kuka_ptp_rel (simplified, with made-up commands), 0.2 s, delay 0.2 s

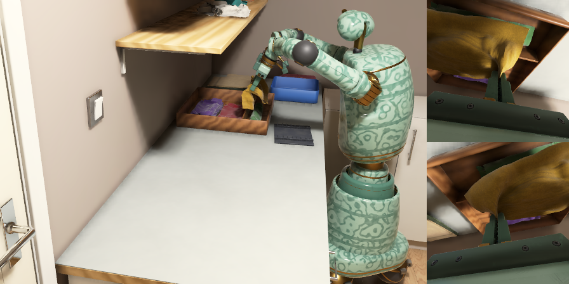R joints 122 24 -87 104 117 -111 117, 565 -66 171, 44 -1 -90, 2 100 0, 3. L joints 139 27 -109 106 118 -87 103, 565 91 170, 43 -1 -90, 1 100 0, 4. Torso joints 193. Base. Camera 408 2054 740, 15 -91 -39, -98 -18 3

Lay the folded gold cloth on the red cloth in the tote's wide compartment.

R: PTP_REL {A1 -3.93, A2 -0.95, A3 1.16, A4 -3.59, A5 -4.07, A6 0.85, A7 -3.22}
R: GRIP(3.6)
L: PTP_REL {A1 -3.31, A2 -1.04, A3 -0.30, A4 -3.69, A5 -2.79, A6 1.62, A7 -2.40}
L: GRIP(3.8)
